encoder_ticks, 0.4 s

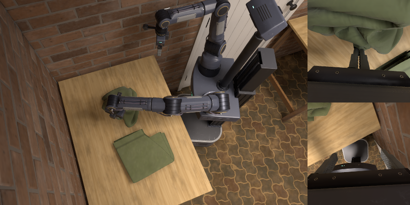R joints -53 23 -34 78 -6 89 21, 435 -96 313, 0 0 -100, 0 -100 0, 110. L joints 8 63 12 38 -31 80 -105, 670 271 63, 0 0 -100, -95 33 0, 3. Torso joints 523. Base. Camera 504 750 1448, -4 -39 -92, -100 -4 6
1447,2312,1663,2941,1979,3061,2286,110,2136,2770,2187,2481,1691,2953,849,3,523,0,0,2048

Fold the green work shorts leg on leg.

1447,2312,1663,2941,1979,3061,2286,110,2119,2729,2189,2489,1697,2991,855,0,523,0,0,2048
